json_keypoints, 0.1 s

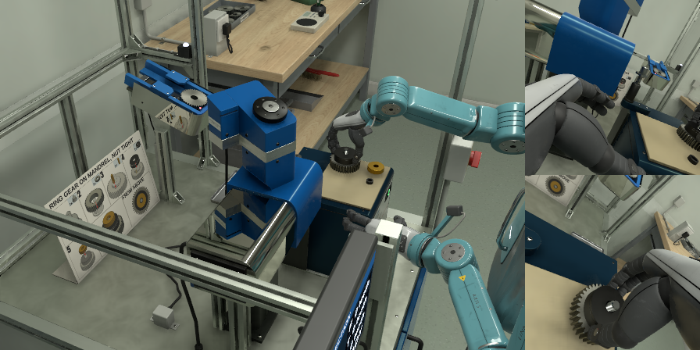R 568 -173 271, -1 -4 -100, 98 -20 0, 49, tips 15 15 124, 21 79 125, 4 78 125. L 395 14 277, 59 -71 -37, -79 -60 -11, 87, tips 15 4 125, 21 -98 125, 4 -98 125. Base. Camera 46 883 1030, 48 -66 -58, -81 -59 0
{"right": {"points": [569.1, -168.9, 391.4, 534.5, -166.5, 271.4, 602.1, -180.3, 271.5], "thumb": [15.2, 14.6, 124.4], "index": [21.3, 78.8, 125.1], "middle": [4.3, 78.4, 125.2]}, "left": {"points": [323.9, 99.6, 322.3, 352.6, -18.1, 271.3, 437.4, 46.0, 283.3], "thumb": [15.1, 4.3, 124.6], "index": [21.1, -97.6, 125.2], "middle": [4.2, -97.8, 125.2]}, "base": [0.0, 0.0, 0.000]}

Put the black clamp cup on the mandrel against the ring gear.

{"right": {"points": [569.2, -168.7, 391.5, 533.0, -166.1, 271.5, 603.6, -180.5, 271.6], "thumb": [15.1, 12.7, 124.4], "index": [21.4, 81.0, 125.2], "middle": [4.2, 80.7, 125.3]}, "left": {"points": [324.1, 99.4, 322.1, 352.9, -18.1, 271.2, 437.3, 45.8, 283.1], "thumb": [15.4, 3.8, 124.5], "index": [21.0, -98.0, 125.9], "middle": [4.2, -98.4, 125.2]}, "base": [-0.2, 0.0, 0.000]}
